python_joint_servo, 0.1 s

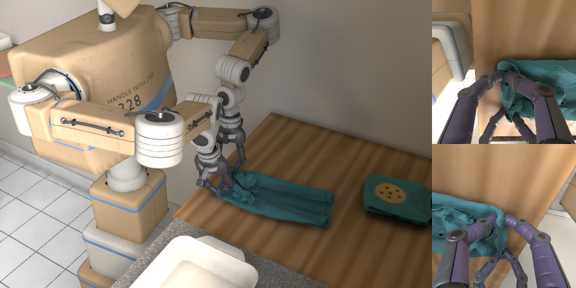R joints 93 3 -103 104 -65 -6 6, 318 -6 918, 5 23 -97, -100 -5 -6, 6, tips 0 -15 146, 0 7 147. L joints 97 13 -107 116 -68 -6 15, 313 92 918, 6 -12 -99, 100 5 5, 0, tips 0 8 146, 0 -8 148. Torso joints 543. Base. Camera 693 -826 1720, -34 74 -58, 91 42 0
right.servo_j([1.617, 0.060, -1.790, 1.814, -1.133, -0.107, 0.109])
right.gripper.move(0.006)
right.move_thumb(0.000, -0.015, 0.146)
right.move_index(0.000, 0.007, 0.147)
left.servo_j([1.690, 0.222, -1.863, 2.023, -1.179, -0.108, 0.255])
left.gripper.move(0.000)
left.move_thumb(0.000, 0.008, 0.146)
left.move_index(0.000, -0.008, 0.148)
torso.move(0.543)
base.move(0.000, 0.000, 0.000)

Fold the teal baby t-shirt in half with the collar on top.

right.servo_j([1.639, 0.057, -1.778, 1.823, -1.147, -0.097, 0.123])
right.gripper.move(0.000)
right.move_thumb(0.000, -0.016, 0.146)
right.move_index(0.000, 0.001, 0.146)
left.servo_j([1.727, 0.220, -1.870, 2.036, -1.171, -0.087, 0.271])
left.move_thumb(0.000, -0.026, 0.122)
left.move_index(0.000, 0.039, 0.109)
